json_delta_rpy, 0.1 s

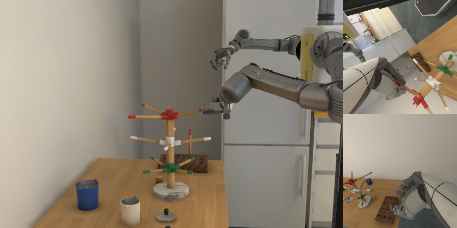R 466 -400 488, 5 64 -77, 100 -9 -1, 30, tips 15 28 134, 25 73 136, 7 74 135, -11 43 72. L 536 234 376, 81 -52 -27, 58 75 30, 2, tips 17 -40 134, 26 -59 135, 6 -57 135, -11 -43 62. Base. Camera 509 1682 647, 10 -98 -19, -99 -10 -2

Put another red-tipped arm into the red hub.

{"right": {"position": {"x": -0.3, "y": -0.1, "z": 0.1}}, "left": {"position": {"x": 2.2, "y": 0.2, "z": -0.7}, "rotation": {"roll": 0.1, "pitch": 0.0, "yaw": -0.5}, "grip": 0.00}}
